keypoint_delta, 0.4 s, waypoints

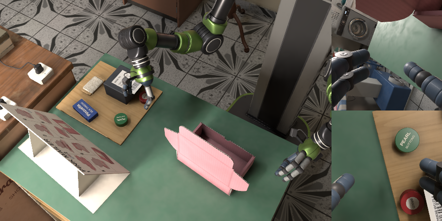R -146 1041 746, -24 94 -24, -74 -3 67, 77, tips 0 -48 146, 12 46 147, -12 46 146. L 327 1039 441, -75 37 -54, 3 84 54, 40, tips 0 29 145, 12 -28 147, -12 -28 147. Base. Camera 1989, -3 83 55, 100 4 0

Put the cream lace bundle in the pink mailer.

R342508564504498492494499495t500500500i500501500m500501500 L500500500499504503499496498t500500501i500501500m500501500 B500500500
